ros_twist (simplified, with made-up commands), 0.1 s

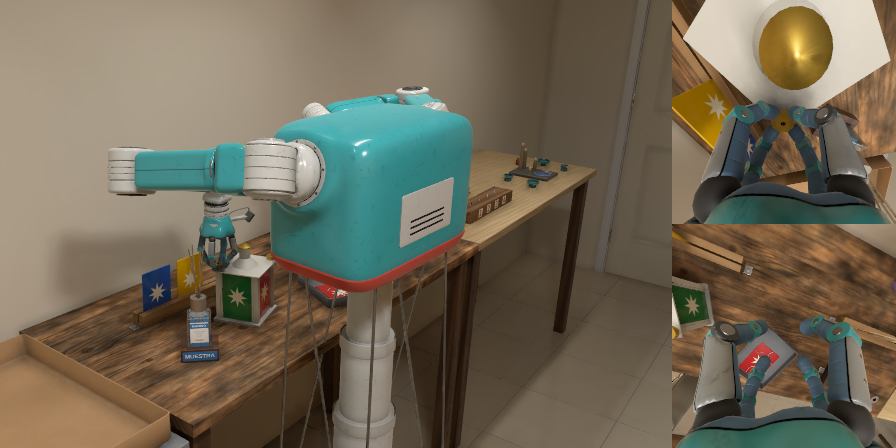R 435 -249 266, 30 3 -95, -35 -92 -14, 50, tips 0 -32 123, 32 0 123, 0 32 123, -32 0 122. L 403 74 154, 0 -1 -100, -89 -46 0, 19, tips 0 15 123, 17 0 123, 0 -17 122, -16 0 122. Base. Camera -800 1154 829, 58 -74 -33, -78 -62 3

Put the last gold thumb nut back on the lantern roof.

right_twist: {linear: {x: 0.000, y: 0.000, z: 0.000}, angular: {x: 0.00, y: 0.00, z: 0.00}}
right_gripper: {position: 0.050}
right_thumb: {thumb_x: 0.000, thumb_y: 0.000, thumb_z: 0.000}
right_index: {index_x: 0.000, index_y: 0.000, index_z: 0.000}
right_middle: {middle_x: 0.000, middle_y: 0.000, middle_z: 0.000}
right_ring: {ring_x: 0.000, ring_y: 0.000, ring_z: 0.000}
left_twist: {linear: {x: 0.003, y: 0.001, z: 0.000}, angular: {x: -0.01, y: -0.02, z: -2.25}}
left_gripper: {position: 0.005}
left_thumb: {thumb_x: 0.000, thumb_y: 0.000, thumb_z: 0.000}
left_index: {index_x: 0.000, index_y: 0.000, index_z: 0.000}
left_middle: {middle_x: 0.000, middle_y: 0.000, middle_z: 0.000}
left_ring: {ring_x: 0.000, ring_y: 0.000, ring_z: 0.000}
cmd_vel: {linear: {x: 0.000, y: 0.000}, angular: {z: 0.00}}
